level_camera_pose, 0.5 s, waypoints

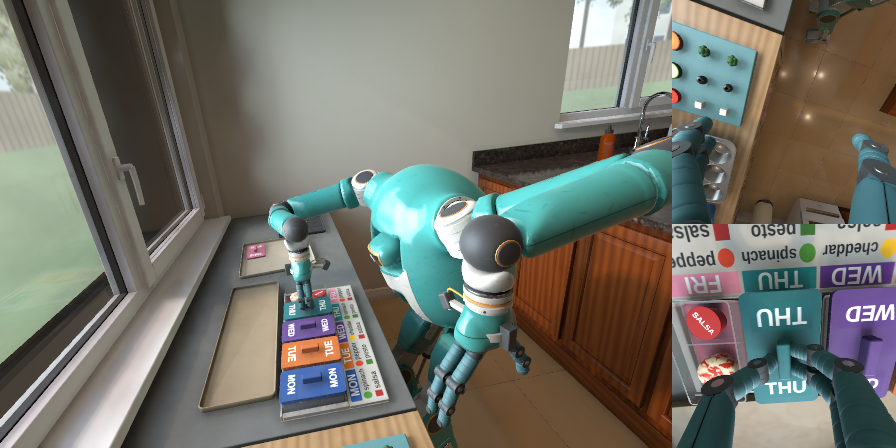R -139 544 834, 1 100 -2, 12 -2 -99, 9, tips 0 -13 144, 12 13 146, -12 13 146. L 179 413 370, 1 100 -1, 92 -1 40, 126, tips 0 83 141, 12 -82 142, -12 -82 142. Base. Camera 604, -3 34 94, 100 9 0
R465636459501600498512498401009t500500500i500500500m500500500 L545603342501600499592499540126t500500500i500500500m500500500 B500500500

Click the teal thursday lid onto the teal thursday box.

R465635459501600498512498401000t500514494i500488495m500488496 Lt500500501i500499500m500499500
